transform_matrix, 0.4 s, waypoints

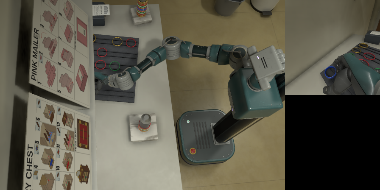R 793 -146 97, 62 30 -72, 43 -90 -1, 51, tips 15 2 125, 15 92 126, 6 43 74, -10 40 66, -22 39 59. Base. Camera 687 458 1514, -11 -36 -93, -99 10 8
matrix: 0.653 0.429 0.624 0.793 0.306 -0.903 0.301 -0.146 0.693 -0.005 -0.721 0.097; gripper: 0.051; thumb: 0.015 0.002 0.125; index: 0.015 0.092 0.126; middle: 0.006 0.043 0.074; ring: -0.010 0.040 0.066; little: -0.022 0.039 0.059
base: 0.000 0.000 0.000

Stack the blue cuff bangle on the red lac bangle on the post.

matrix: 0.676 0.356 0.645 0.832 0.260 -0.934 0.244 -0.168 0.690 0.003 -0.724 0.062; index: 0.015 0.093 0.126; middle: 0.006 0.043 0.073; ring: -0.010 0.040 0.065
